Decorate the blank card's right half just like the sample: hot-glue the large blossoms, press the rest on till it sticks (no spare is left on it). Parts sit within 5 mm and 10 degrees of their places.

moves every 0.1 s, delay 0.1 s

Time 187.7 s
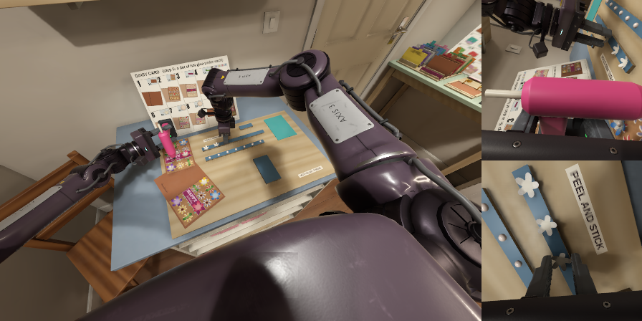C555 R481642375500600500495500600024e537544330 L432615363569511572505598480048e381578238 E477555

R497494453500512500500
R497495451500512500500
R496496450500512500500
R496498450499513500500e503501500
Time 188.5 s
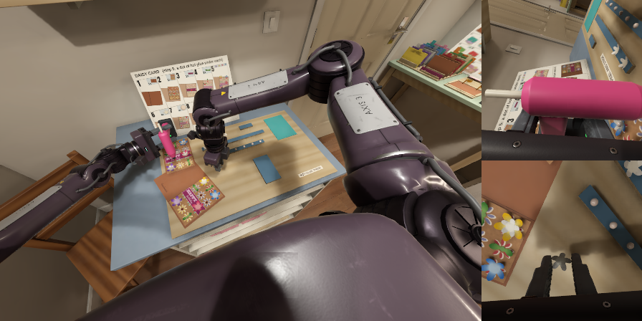C555 R477639335500600501530499596024e546541331 L432614363569511572505598480048e381578239 E477555

R496503452499513500500e487500499
R497503458500510500500e485495498
R498501469500507500500e487498498
R499501481499505500500
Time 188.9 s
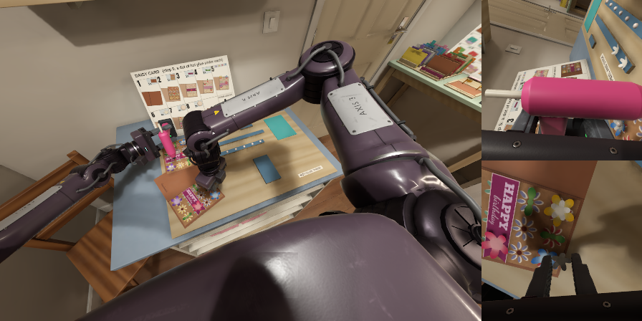C555 R475640314500600501547499588024e539541330 L432614363569511572505598480048e381578239 E477555

hold
hold
hold
hold
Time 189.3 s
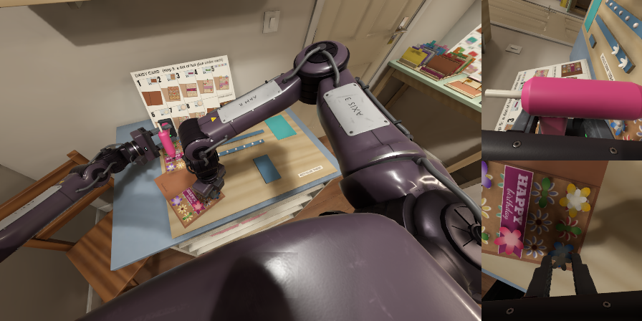C555 R475641310500600500550500587024e539541330 L432614363569511572505598480048e381578239 E477555

R501499499
hold
hold
R500500500
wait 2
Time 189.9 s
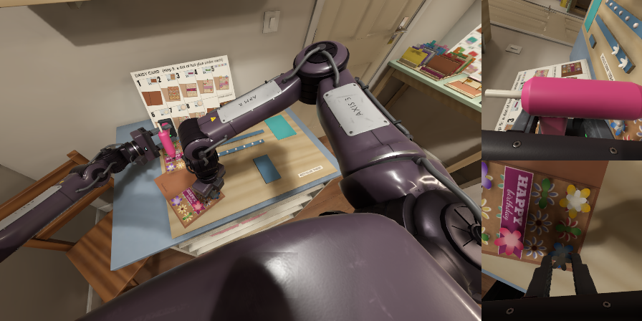C555 R474641311500600500550500587024e539541330 L432614363569511572505598480048e381578239 E477555

hold
R503504499
R504508499501501500500
R503509500
R501507499500500500510
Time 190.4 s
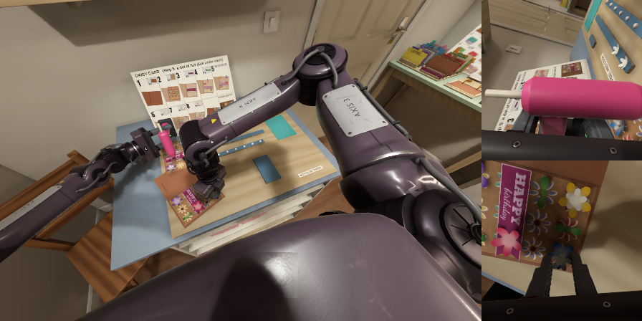C555 R475643311500600501551499586024e539543331 L432614363569511572505598480048e381578239 E477555

R501504499500500501505
hold
R501499499500500500500
hold
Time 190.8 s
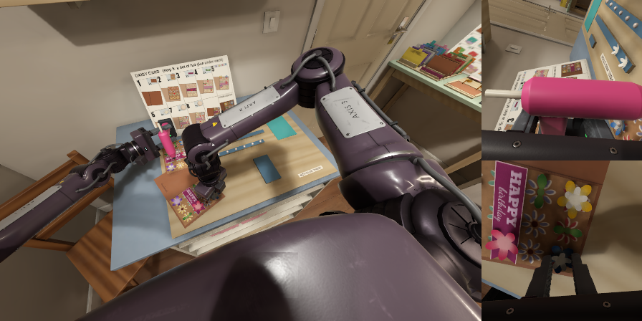C555 R475645311500600501551500586027e538544331 L432614363569511572505598480048e381578239 E477555

hold
hold
hold
R501497500
R501494499500500500471
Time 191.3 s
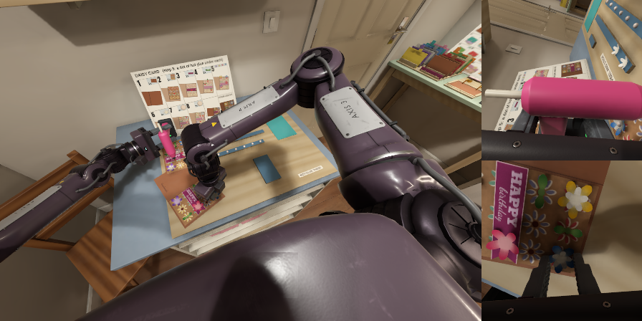C555 R475645311500600501551499586029e538544331 L432614363569511572505598480048e381578239 E477555

R501495499
hold
hold
hold
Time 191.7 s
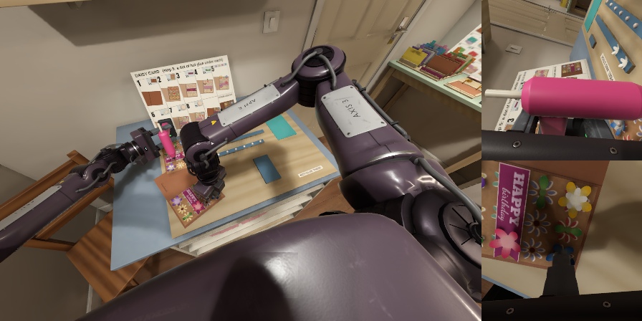C555 R475643311500600500551499586000e538543331 L432614363569511572505598480048e381578239 E477555

R501504499
R501507499
R500507499
R500506499
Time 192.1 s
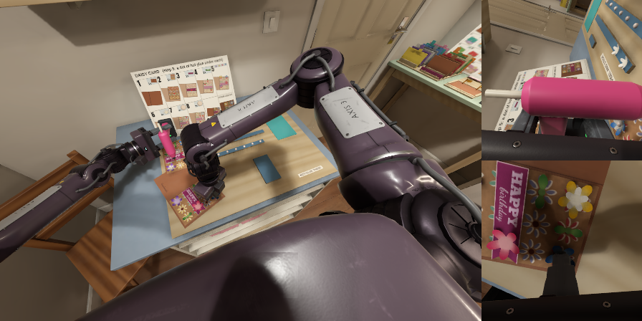C555 R475645311500600500551499586000e538544331 L432614363569511572505598480048e381578239 E477555

R501505499
R501506499
hold
R501506499
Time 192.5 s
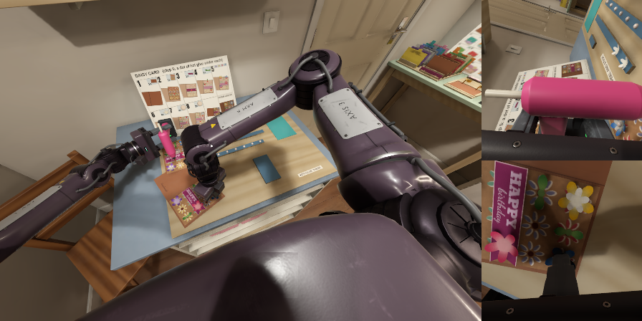C555 R474646311500600501551499586000e537545331 L432614364569511572505598480048e381578239 E477555

hold
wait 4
R501499499
R501491502500499500535
R500484515500495501500e507486500
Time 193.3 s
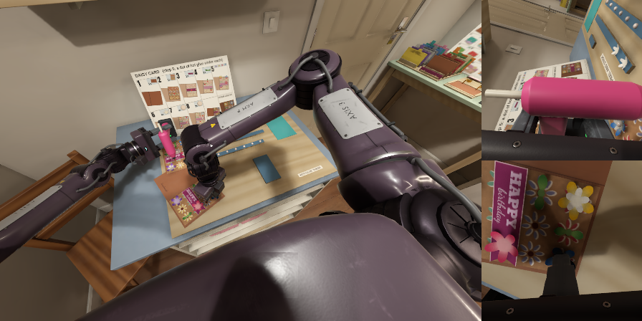C555 R475645311501600500551499586000e538544331 L432614363569511572505598480048e381578239 E477555

R499481530500489501500
R498486543500486500500
R498492551500486500500
R498495555500485500500
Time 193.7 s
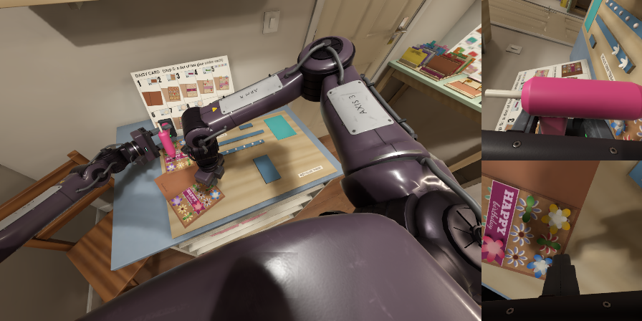C555 R473639323500600500538500592006e540539331 L432614363569511572505598480048e381578239 E477555

R497497555500485500500e491495498
R497499554500485500500e484496497
R497500554501485500500e478500496
R497501554501485500500
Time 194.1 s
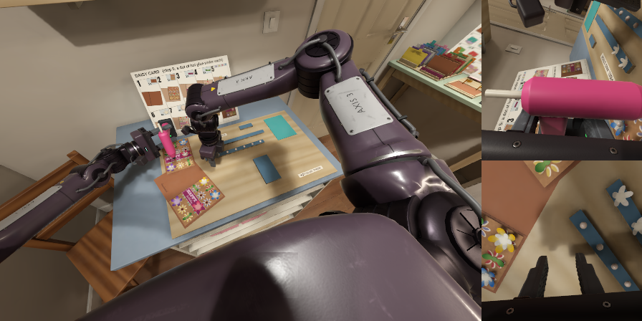C555 R472639350500600499513501599035e535537329 L432615363569511572505598480048e381578239 E477555

R497503551501486501500
R498503541501489501500
R499502528500492500500e476517495
R500500514501495500500e486514497
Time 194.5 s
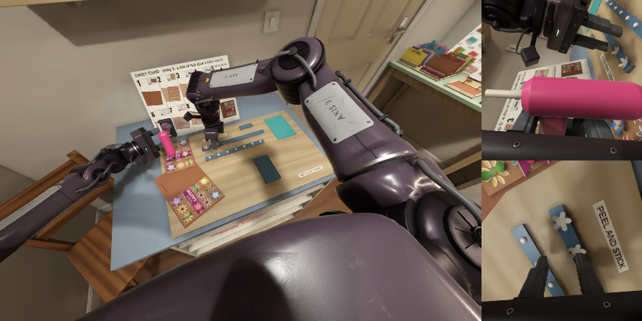C555 R470640371500600500494500600035e525542327 L432614363569511572505598480048e381578238 E477555

Re493506498
hold
hold
hold
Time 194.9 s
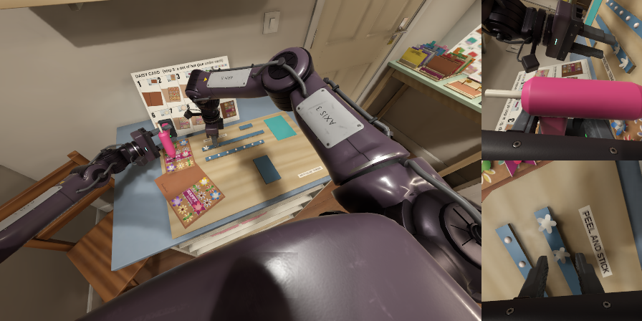C555 R470640373500600500491500600035e524543327 L432615363569511572505598480048e382578239 E477555

hold
R502505499500501500500
R503510498
R503512498
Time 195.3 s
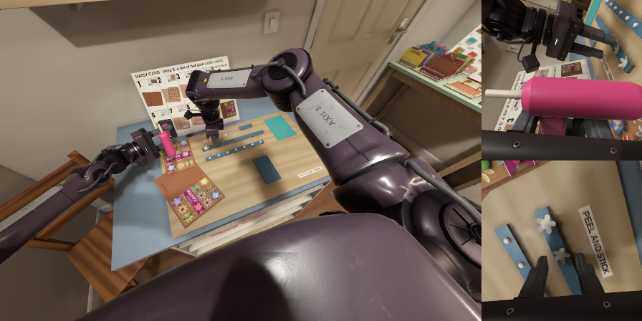C555 R470642373500600500492500600035e524544327 L432615363569511572505598480048e382578239 E477555

R502510499
hold
hold
R502499499500500500487
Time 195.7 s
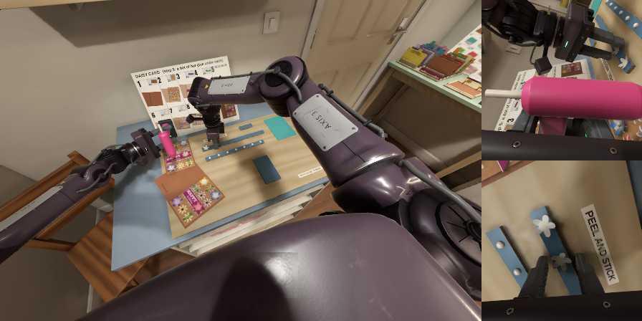C555 R470646373500600500492500600035e523547327 L432615363569511572505598480048e382578239 E477555

hold
hold
R501499498
hold
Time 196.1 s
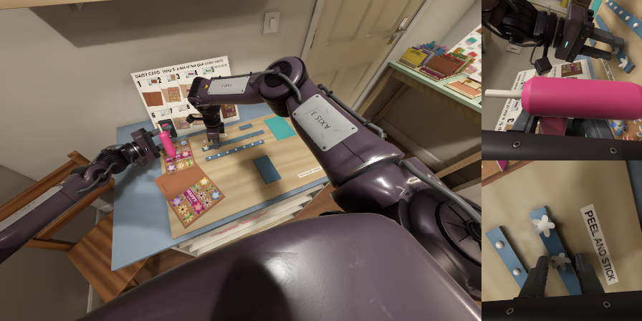C555 R470646373500600500492500600034e523547327 L432615363569511572505598480048e382578239 E477555

hold
hold
hold
R502493499500500500496
R501487496500501500500
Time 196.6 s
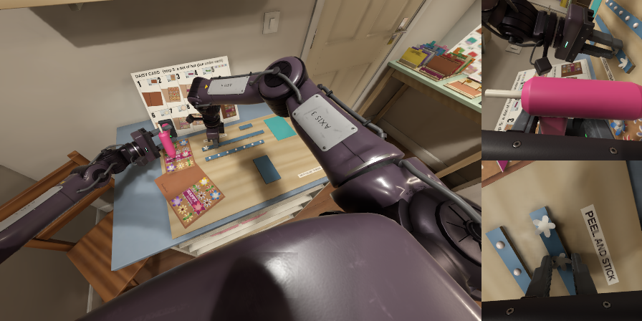C555 R470646373500600500492500600025e523547327 L432615363569511572505598480048e382578239 E477555

R499488479500505500500
R498492460499509500500
R496493451500511500500
R495494448500512500500
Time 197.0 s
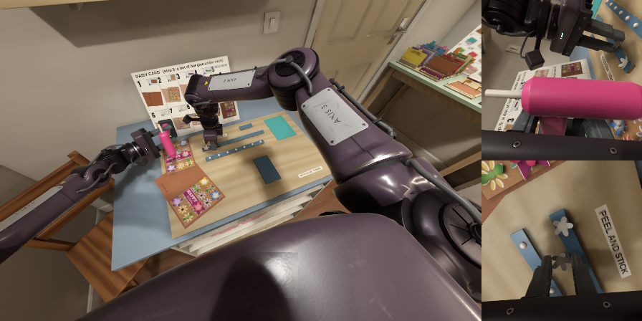C555 R469641362500600500502500600024e531542329 L432615363569511572505598480048e382578239 E477555

R494495446499512500500e507497501
R494496446499512500500
R494497446500513500500
R494498446499513500500
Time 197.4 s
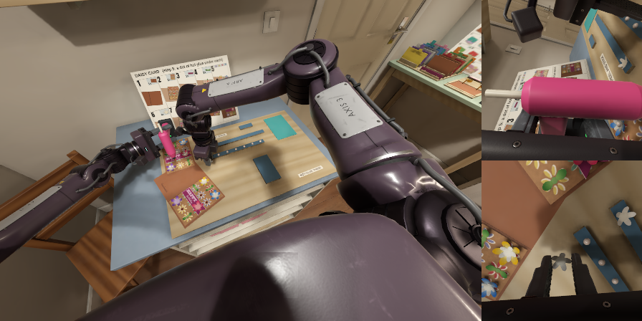C555 R466639342500600500518500598024e534541329 L432614363569511572505598480048e381578239 E477555

R493499446499512500500e490500498
R493500446500512500500e485494496
R494501447500512500500e482500495
R494502449499512500500e483508496
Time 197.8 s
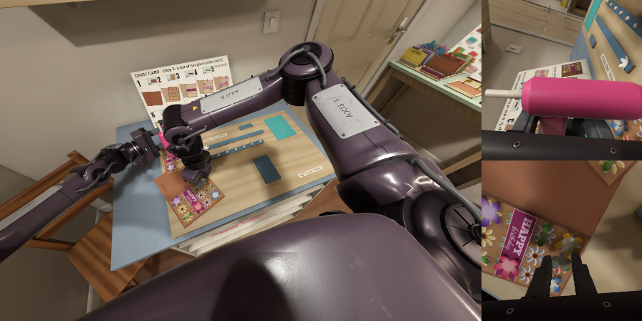C555 R463639318500600500536500593024e530541328 L432614363569511572505598480048e381578239 E477555

R496502459499510500500e485507496
R498501472500507500500e489506497
R500500486e495504499
R501500495
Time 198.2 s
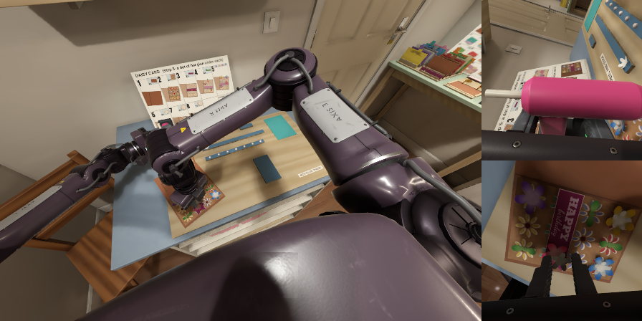C555 R460639300500600500550500587024e524543327 L432615363569511572506598480048e382578239 E477555

hold
hold
R501505500
R501510500500501501500
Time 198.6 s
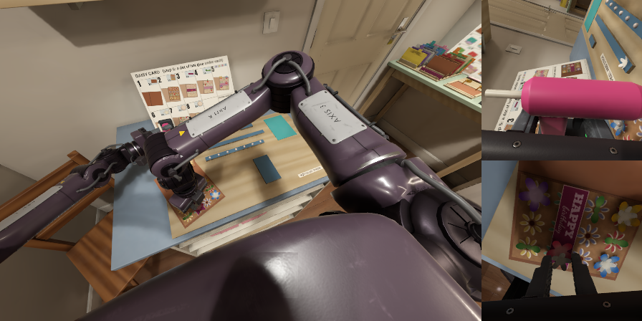C555 R460640299500600500550500586024e523545327 L432615363569511572505598480048e382578239 E477555

R501511499
R501508500500500500510
R501504500500499500505
hold
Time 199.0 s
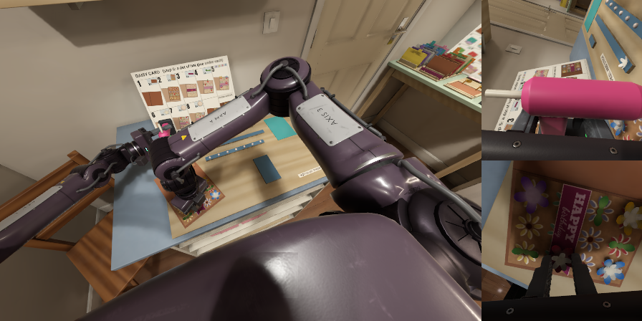C555 R460644299500600500551500586024e523547327 L432615363569511572505598480048e382578239 E477555

hold
hold
hold
hold
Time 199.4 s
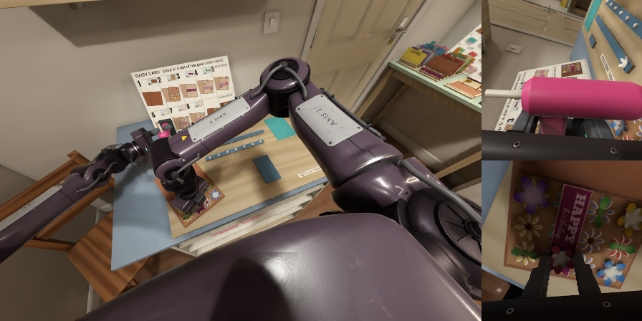C555 R460645299500600500550500586029e523547327 L432615363569511572505598480048e382578239 E477555

hold
R501496499
R501493499500501500471
hold
hold
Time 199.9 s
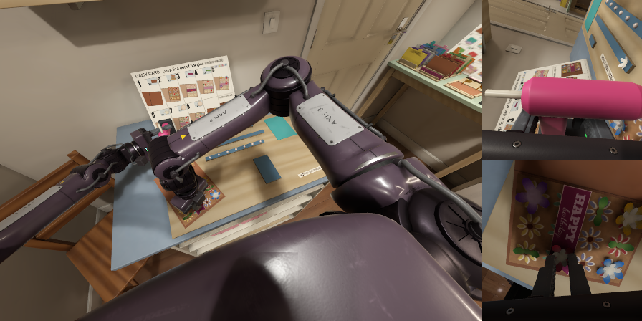C555 R460643299500600500551501586008e523546327 L432615363569511572505598480048e382578239 E477555

hold
hold
R501503499
R501507498
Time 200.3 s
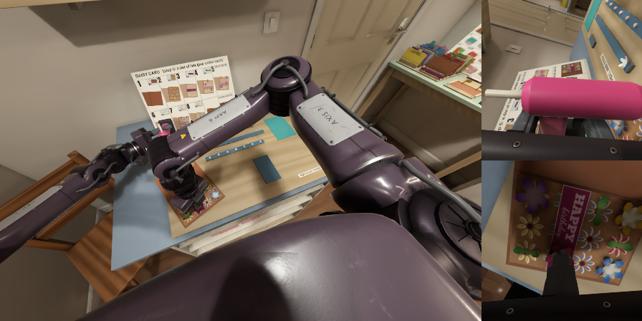C555 R460643299500600500551501586000e523546327 L432615363569511572505598480048e382578239 E477555

R501507499
R501506499
R501505499
R501506500
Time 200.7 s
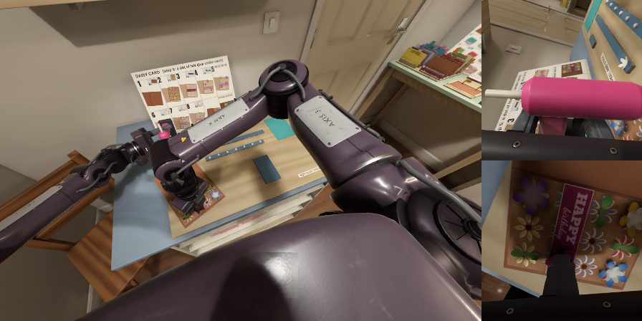C555 R460646299500600500551500586000e522548327 L432615363569511572505598480048e381578239 E477555

hold
hold
hold
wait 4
R502498499
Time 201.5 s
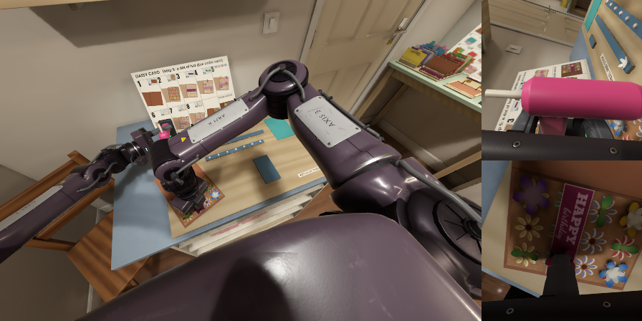C555 R460646300500600500551500586000e522548327 L432615364569511572505598480048e381578240 E477555

R501491502500499500535
R501485515500495500500
R501483529501491501500e511483503
R501487540500489501500e510485502
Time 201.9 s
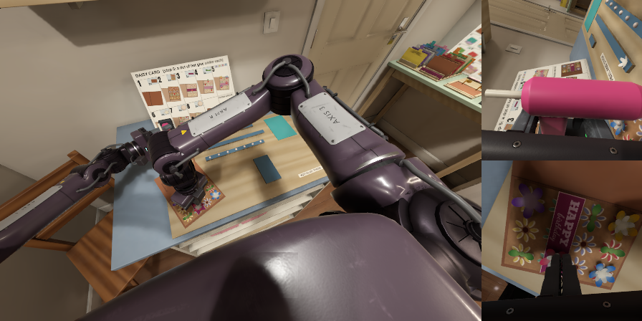C555 R460641306500600500545500590016e525544327 L432615363569511572506598480048e382578239 E477555

R501492548500488500500e507490501
R500495551500487500500e504492500
R500496551501487500500
R501497550501488500500
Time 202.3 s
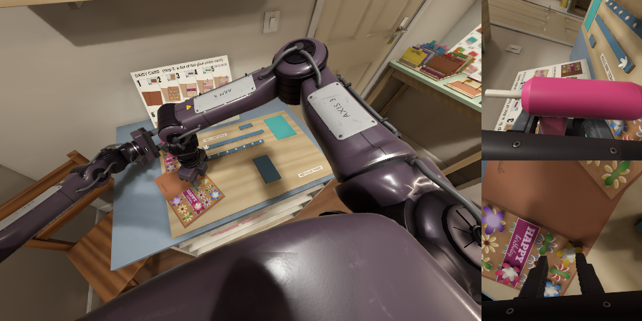C555 R460638325500600499529501596035e528540328 L432614363569511572505598480048e381578239 E477555

R501498549500488500500
R500500550500487500500
R500502550501487500500e482502494
R501503549501487500500e477505492
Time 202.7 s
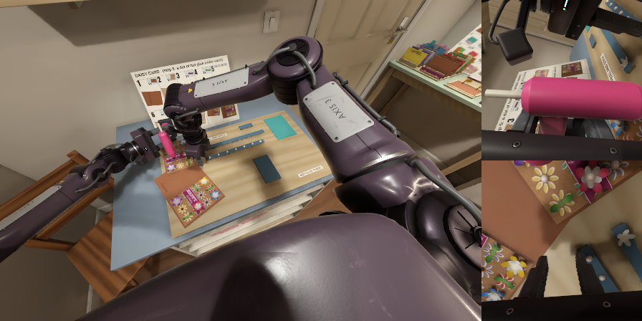C555 R459639350500600499508501600035e524539326 L432614363569511572505598480048e381578239 E477555

R501503547501488500500
R500503537501491501500
R501501525501494501500e482518491
R502500512501497500500
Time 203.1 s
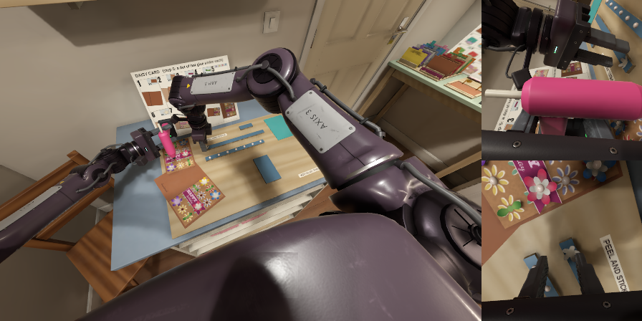C555 R459639367500600500493500600035e516544323 L432614363569511572505598480048e382578238 E477555

R502500502500499500500
hold
hold
hold
hold
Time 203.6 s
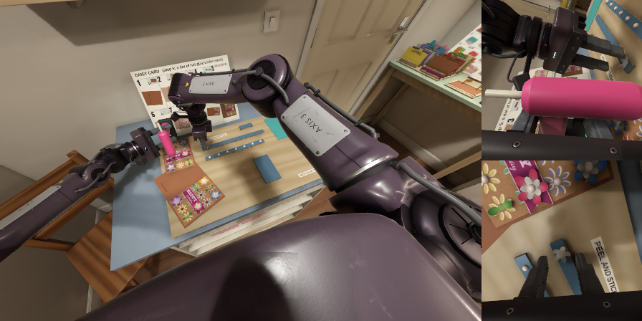C555 R458639368500600500492500600035e514544322 L432614363569511572505598480048e381578238 E477555

R503500498
hold
R503499498
hold
hold
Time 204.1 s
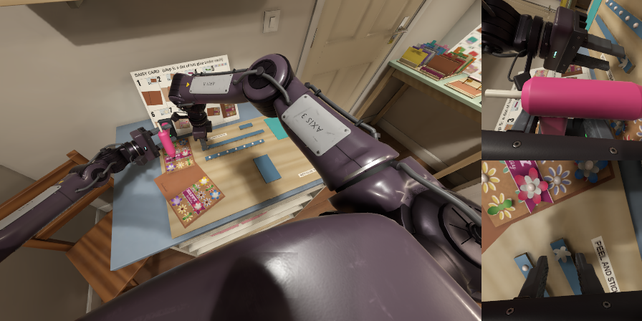C555 R459640368500600500492500600035e515544323 L432614363569511572505598480048e381578238 E477555

hold
R501505499
R501510500
R501511500
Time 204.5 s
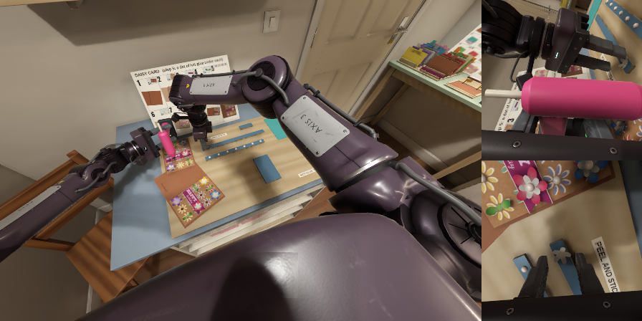C555 R459641368500600500492500600035e515545323 L432614363569511572505598480048e381578239 E477555

R502510499
R502506498
hold
hold
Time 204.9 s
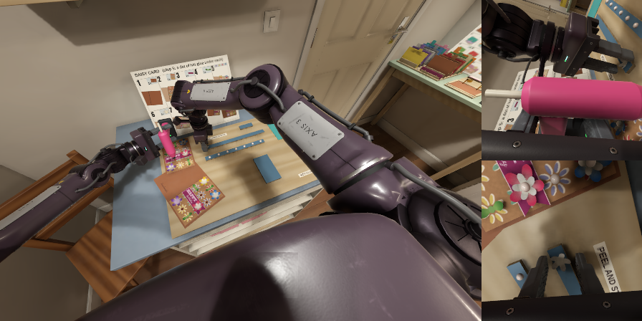C555 R458645369500600500492500600035e513548322 L432614363569511572505598480048e381578238 E477555

R503499498501500500487
hold
hold
hold
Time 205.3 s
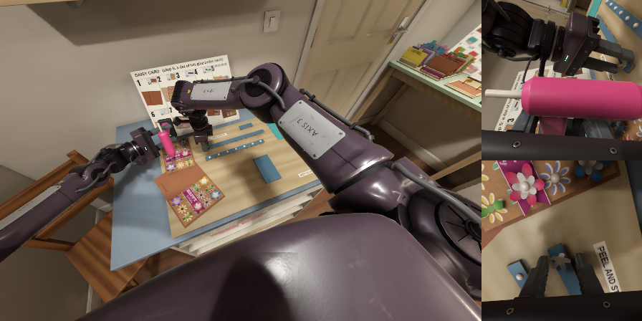C555 R459645369500600500492500600025e514548322 L432614363569511572505598480048e381578239 E477555

hold
hold
R502493499500500501496 L489499497500498500500
R501488497500501501500 L475499495500495500500
R497489482500505500500 L465498493500493501500
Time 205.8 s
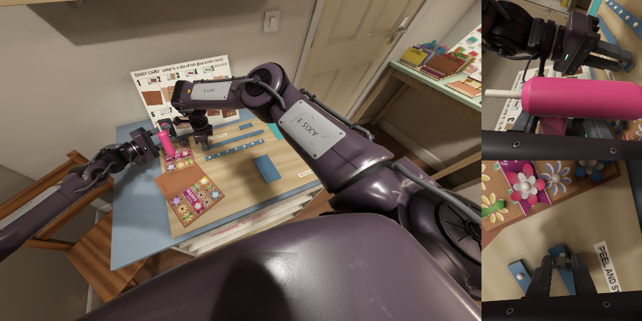C555 R458643368499600500492500600024e515546323 L428614362567511573506598480048e380577236 E477555

R492492465500508500500 L462497493501492500500
R490493457500511500500 L468498494501494500500
R489494454499512500500 L479499495500496500500
R488496453499512500500 L490498499
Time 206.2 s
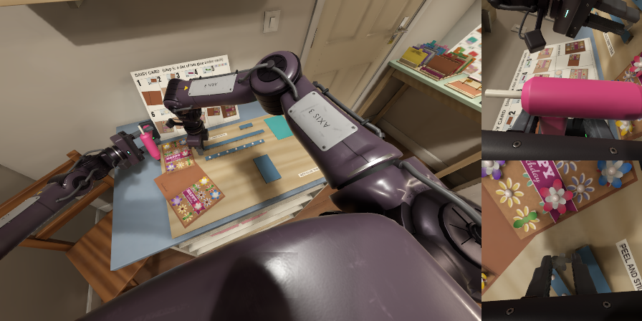C555 R455640357500600501504499600024e519543325 L415614360560511579508598481048e379577231 E477555

R487497452499513500500 L498499500
R487497452500513500500
R487498452500512500500e489499495
R488500452499512500500e486497493
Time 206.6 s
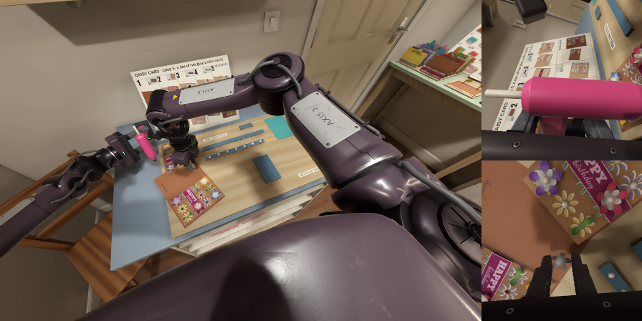C555 R449639336500600501523499597024e518544324 L411614360559511580508598481048e378577230 E477555

R488500453499513500500e485497492
R487501454500512501500e481498489
R488502457500511501500e481503489 L501498499
R491502465499509500500e486505492
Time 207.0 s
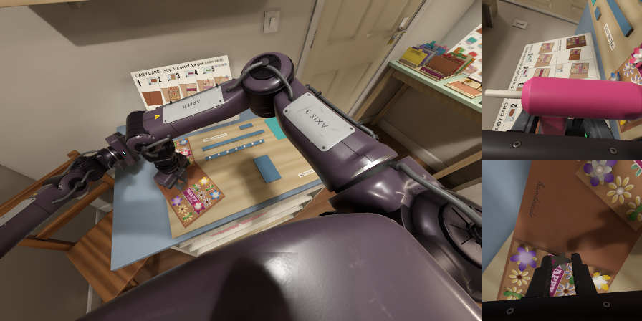C555 R443639315500600500541500591024e512543321 L412614360559511580508598481048e378577230 E477555

R495501476499507500500
R498500488
hold
hold
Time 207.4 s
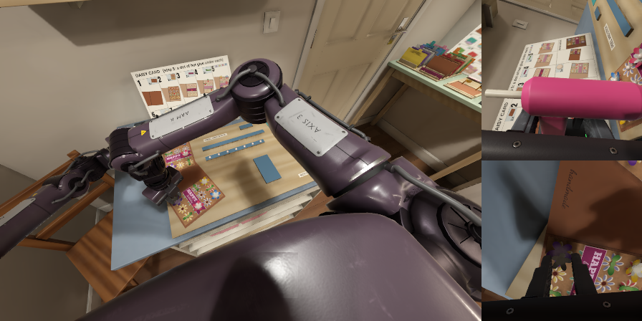C555 R440640304500600500550500586024e508544319 L412614360559511580508598481048e379577231 E477555

hold
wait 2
R501499500 L501498499
hold
hold
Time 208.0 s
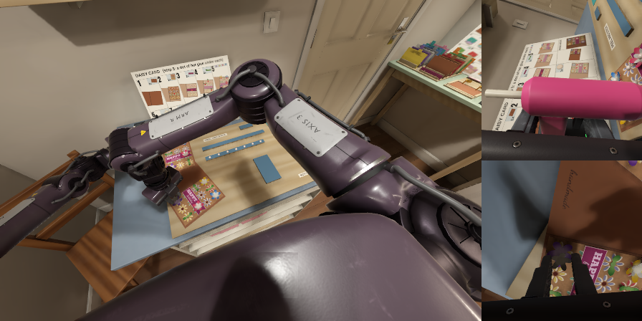C555 R439640305500600499550501587024e508544319 L411614360559511580508598481048e378577230 E477555

hold
R501505500501500500500
R501510500
R501511499
R501508500500500500510
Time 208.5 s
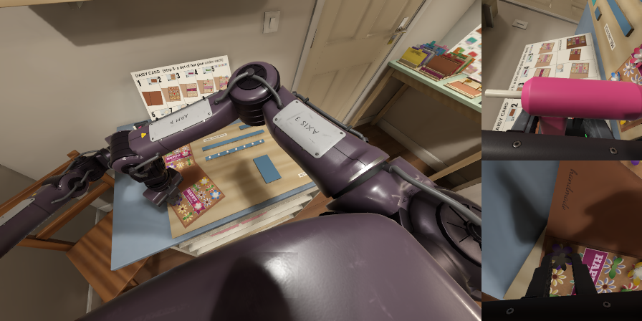C555 R439643305500600500550500587024e507546318 L411614360559511580508598481048e378577230 E477555

R502504500500500500505
hold
R501499499
hold
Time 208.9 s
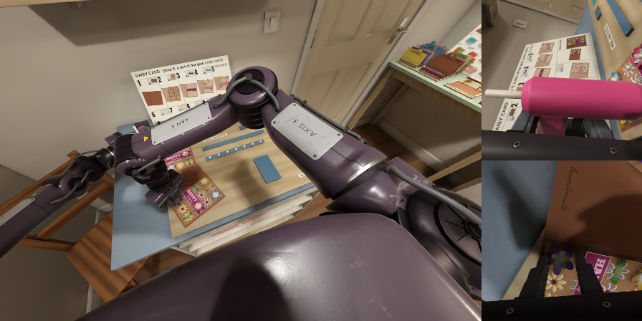C555 R440645305500600500550500587034e507547318 L411614360559511580508598481048e378577230 E477555

hold
hold
hold
R502496499
R502493499500500500471
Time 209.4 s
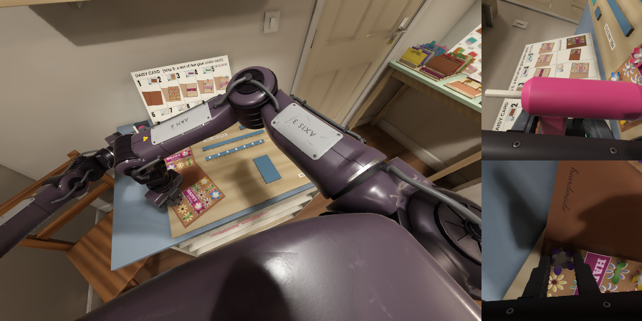C555 R439645305500600500550500587029e507547318 L411614360559511580508598481048e378577230 E477555

hold
hold
hold
hold
